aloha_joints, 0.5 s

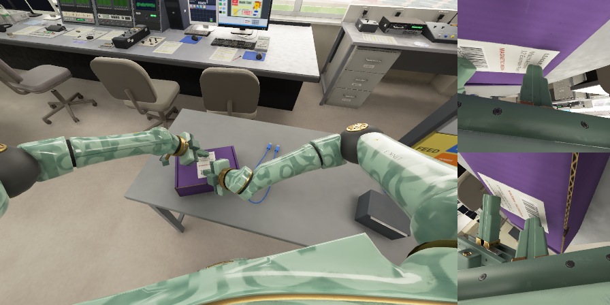R joints 68 28 -110 109 11 -57 37, 446 5 94, 62 50 -60, -70 0 -72, 0. L joints 80 23 -109 79 103 -28 -35, 530 0 97, 21 -61 -76, 97 6 21, 0. Torso joints 378. Base. Head -11 53. Camera 125 -15 626, 59 -12 -80, -20 -98 0
[1.392, 0.396, -1.899, 1.374, 1.805, -0.493, -0.616, 0.00, 1.184, 0.488, -1.926, 1.905, 0.198, -1.003, 0.649, 0.00, 0.378, 0.000, 0.000, 0.000, -0.200, 0.920]

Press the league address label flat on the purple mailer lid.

[1.409, 0.412, -1.947, 1.447, 1.716, -0.460, -0.516, 0.00, 1.188, 0.484, -1.932, 1.894, 0.209, -0.990, 0.644, 0.00, 0.377, 0.000, 0.000, 0.000, -0.200, 0.920]
